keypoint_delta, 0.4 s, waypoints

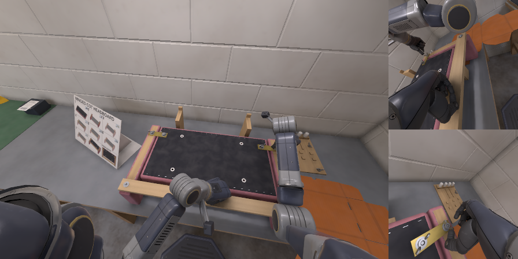R 414 582 414, 0 100 -1, 90 0 44, 17, tips 17 25 107, 17 70 108, 6 43 74, -10 40 66, -22 39 59. L 94 610 171, 4 100 1, -94 4 -35, 0, tips 18 -40 103, 20 -53 104, 6 -44 72, -10 -41 65, -21 -40 58. Base. Camera 769, 0 74 67, 100 0 0

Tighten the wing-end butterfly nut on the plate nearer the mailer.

R502498502520500478477501525t501499500i500500500m500500500r500500500l501500500 L501507501497500500497500500t500504503i499496504m500500500r500500499l501500499 B500500500
